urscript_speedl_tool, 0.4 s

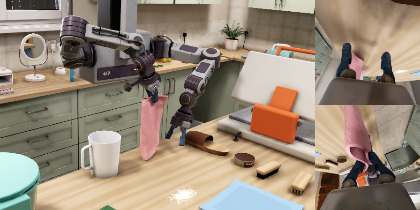R 9 425 1377, 24 90 37, -63 -15 76, 4. L 110 624 1447, -26 94 -22, 64 0 -77, 72. Base. Camera 671, 2 31 95, 100 -6 0

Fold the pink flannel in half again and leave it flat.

speedl(in_tool([0.011, -0.063, 0.024, -0.13, -0.01, 0.06]), a=5) # right
rq_move(253) # right
speedl(in_tool([0.000, 0.000, 0.000, 0.00, 0.00, 0.00]), a=5) # left
rq_move(0) # left
set_base([0.000, 0.000, 0.000])
